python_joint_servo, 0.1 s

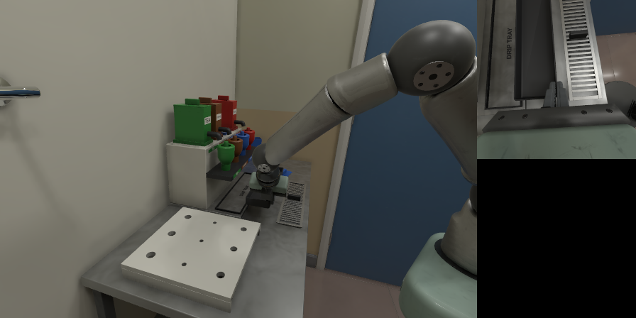R joints -66 46 -46 106 -4 38 91, 531 163 69, 28 -47 -84, -85 -53 1, 2. Torso joints 444. Base. Camera 80 697 437, 72 -62 -31, -64 -77 3
arm.servo_j([-1.157, 0.805, -0.801, 1.855, -0.063, 0.657, 1.594])
arm.gripper.move(0.002)
torso.move(0.444)
base.move(0.000, 0.000, 0.000)

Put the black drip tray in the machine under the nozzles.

arm.servo_j([-1.113, 0.717, -0.827, 1.851, -0.112, 0.697, 1.492])
arm.gripper.move(0.000)
